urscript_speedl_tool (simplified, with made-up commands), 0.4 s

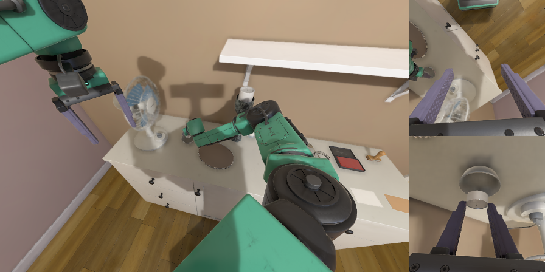R -99 583 570, -27 77 58, -90 0 -43, 36. L -227 240 245, 0 100 0, -76 0 -65, 80. Camera 1477, 0 73 68, 100 0 0

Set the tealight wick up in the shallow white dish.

right: speedl(in_tool([0.009, 0.006, 0.021, 0.00, 0.00, 0.00]), a=5)
right: rq_move(153)
left: speedl(in_tool([0.001, -0.001, 0.000, 0.00, 0.00, 0.00]), a=5)
left: rq_move(0)
